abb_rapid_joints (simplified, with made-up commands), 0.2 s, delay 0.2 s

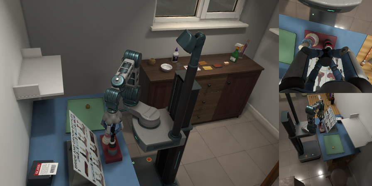R joints 53 -107 -2 116 1 66 -5, 341 108 220, 0 -1 -100, 54 84 -1, 27, tips 0 -22 157, 23 0 157, 0 23 157, -23 0 157. Torso joints 591. Base. Camera 543 1027 1211, -28 -75 -60, -95 29 8
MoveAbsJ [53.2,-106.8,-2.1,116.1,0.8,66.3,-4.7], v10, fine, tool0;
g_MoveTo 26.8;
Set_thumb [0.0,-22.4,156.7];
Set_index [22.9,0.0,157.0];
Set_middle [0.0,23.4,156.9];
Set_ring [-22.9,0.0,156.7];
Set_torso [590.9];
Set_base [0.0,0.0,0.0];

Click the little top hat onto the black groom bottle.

MoveAbsJ [51.9,-107.3,-0.3,116.5,0.8,63.8,-3.3], v40, fine, tool0;
g_MoveTo 12.4;
Set_thumb [0.0,0.7,143.5];
Set_index [-12.3,0.0,133.6];
Set_middle [0.0,-12.8,133.3];
Set_ring [12.2,0.0,134.3];
